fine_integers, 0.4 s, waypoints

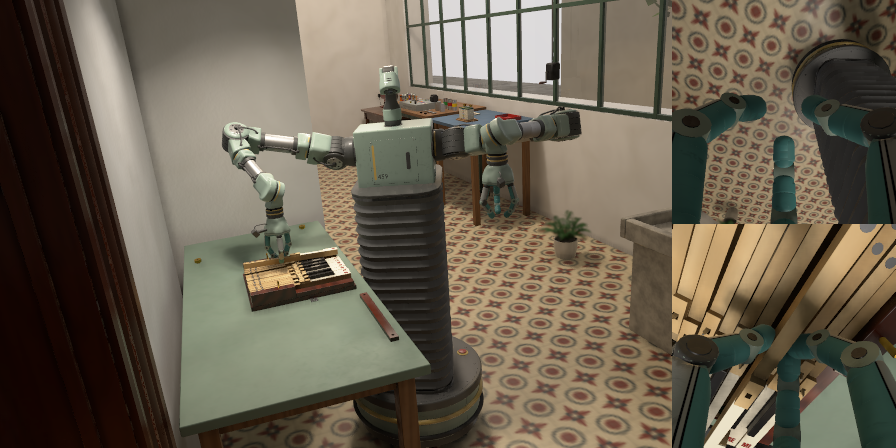R 323 -394 78, 5 -1 -100, -90 -43 -4, 7, tips 0 -15 146, 5 8 143, -5 8 143. L 371 331 220, 0 0 -100, 52 -85 0, 32, tips 0 24 147, 20 -12 147, -21 -12 147. Base. Camera 2028 217 771, -92 -22 -31, -19 97 -12
32261,-39419,7809,-26394,16685,-814,668,0,-1537,14569,538,765,14279,-535,760,14304,37054,33147,22018,-30244,-8472,-2,3152,0,2362,14667,2022,-1207,14679,-2088,-1207,14659,0,0,0

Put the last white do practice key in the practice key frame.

32261,-39419,6609,-26475,16734,-920,1044,0,766,13266,-1357,-740,12681,1371,-840,12604,37039,33120,22033,-30334,-8547,-19,3082,0,2371,14667,2033,-1206,14715,-2038,-1194,14702,32,1,1
